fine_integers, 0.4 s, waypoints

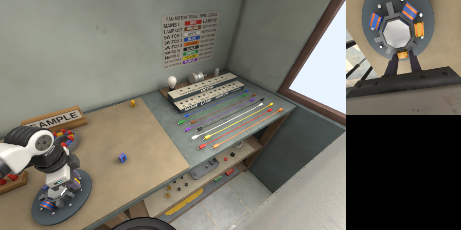R 583 147 62, 0 0 -100, 100 1 0, 29. Base. Head -30 43. Camera 242 -41 553, 64 -36 -68, -49 -87 0
58303,14661,6150,22116,22306,-10,2929,0,0,0,-5177,7424

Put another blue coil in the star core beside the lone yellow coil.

58411,14193,10043,22431,21967,-2,2929,-10,0,0,-5177,7424
